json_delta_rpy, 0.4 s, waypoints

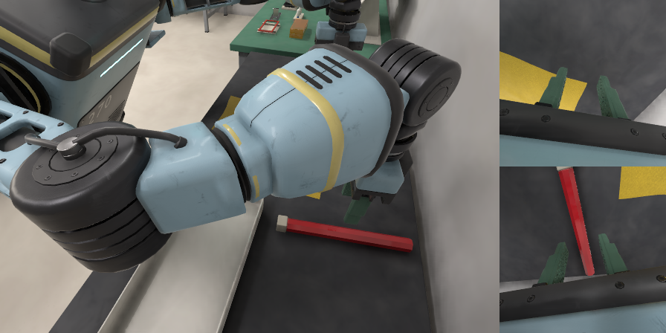R 637 -209 92, -1 0 -100, 0 100 0, 44. L 618 219 93, 0 -1 -100, 100 5 0, 44. Camera 522 -500 444, -11 69 -71, 98 17 1

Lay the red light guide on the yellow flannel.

{"right": {"position": {"x": 6.2, "y": -1.0, "z": -24.0}, "rotation": {"roll": 0.0, "pitch": -0.3, "yaw": -0.1}}, "left": {"position": {"x": 19.8, "y": -8.8, "z": -8.0}, "rotation": {"roll": -0.2, "pitch": -0.3, "yaw": -11.3}}}
